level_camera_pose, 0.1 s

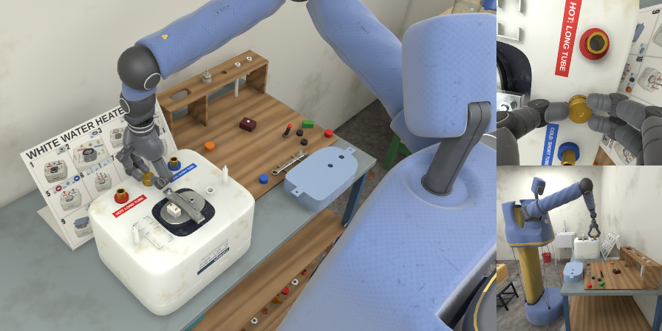R -202 898 852, -1 100 4, -81 -3 58, 21, tips 0 -23 158, 15 18 159, -15 22 161. Base. Camera 1113, 5 70 71, 100 -7 0
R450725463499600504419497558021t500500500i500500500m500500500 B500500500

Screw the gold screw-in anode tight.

R450725463500600504419497558023t500498500i500502500m500502500
